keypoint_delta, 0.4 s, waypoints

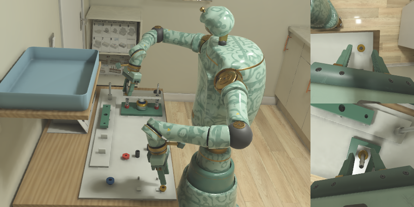R -90 840 1575, -21 97 -14, -54 1 84, 42. L 95 880 985, 25 97 -6, -21 0 -98, 51. Base. Camera 964, 3 50 87, 100 -7 0

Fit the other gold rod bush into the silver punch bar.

R511496507501501501501501501 L500514500 B500500500
